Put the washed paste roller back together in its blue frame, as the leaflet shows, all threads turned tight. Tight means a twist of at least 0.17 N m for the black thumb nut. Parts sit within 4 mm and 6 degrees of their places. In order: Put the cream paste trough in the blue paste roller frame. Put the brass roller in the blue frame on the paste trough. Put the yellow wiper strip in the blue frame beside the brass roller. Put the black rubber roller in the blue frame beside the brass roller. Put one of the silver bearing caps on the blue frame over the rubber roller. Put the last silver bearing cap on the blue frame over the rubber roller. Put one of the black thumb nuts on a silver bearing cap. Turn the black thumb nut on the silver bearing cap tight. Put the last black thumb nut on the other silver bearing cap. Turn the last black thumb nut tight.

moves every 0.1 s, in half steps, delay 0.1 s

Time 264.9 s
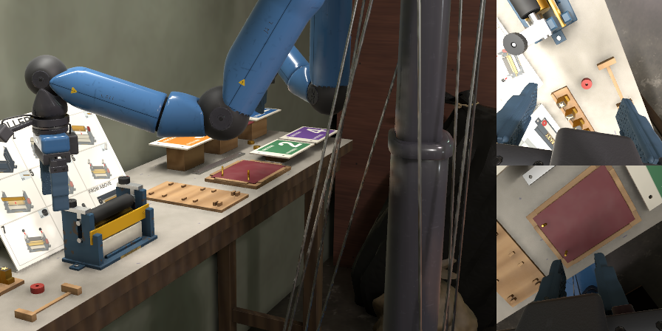C516 R503609768492599511579500561036e547583700 L411616597500600501545501410094e490573596

L496504478
L499502494498498501500
hold
hold
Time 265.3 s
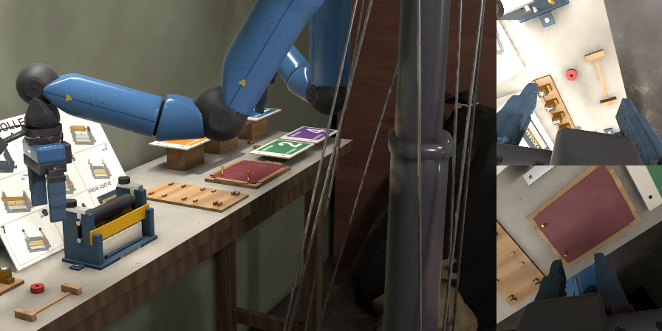C516 R503609769492599511579500561036e547583700 L411617590500600500553500415094e489572594

hold
hold
hold
hold
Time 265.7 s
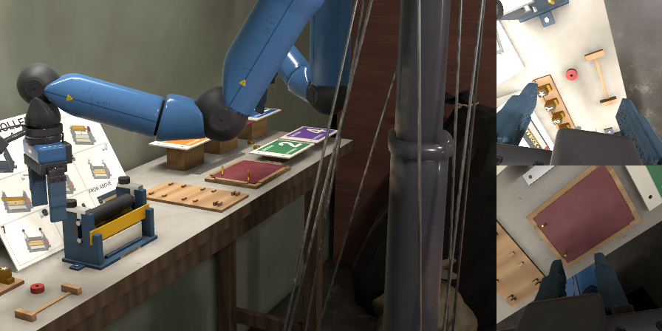C516 R503609769492599511579500561036e547583700 L411617590500600500553500415094e489572594

hold
hold
hold
hold
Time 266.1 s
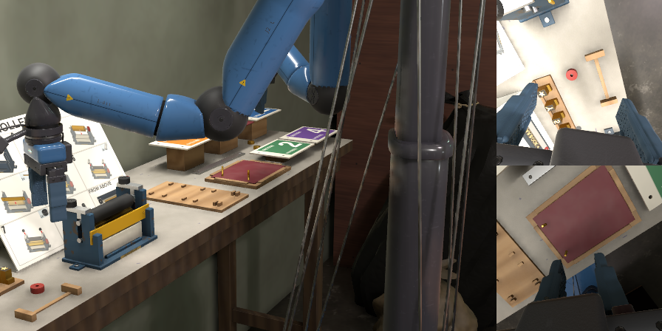C516 R503609769492599511579500561036e547583700 L411617591500600500553500415094e489572594

hold
hold
hold
hold
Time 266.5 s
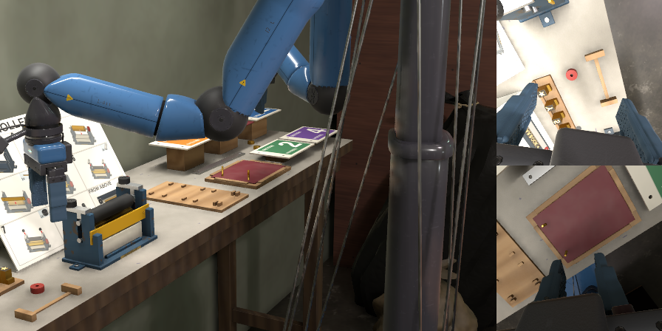C516 R503609769492599511579500561036e547583700 L411617591500600500553500415094e489572594

done
